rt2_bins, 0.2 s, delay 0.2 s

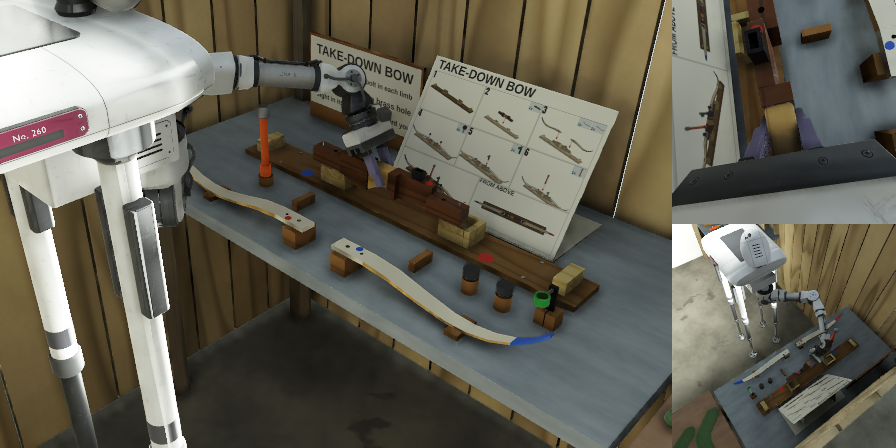R 816 -9 903, 1 -51 -86, -100 -4 1, 32. Base. Camera -317 -922 1682, 62 58 -53, 69 -73 1

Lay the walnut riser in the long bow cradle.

0 135 129 128 129 128 127 255 128 128 128
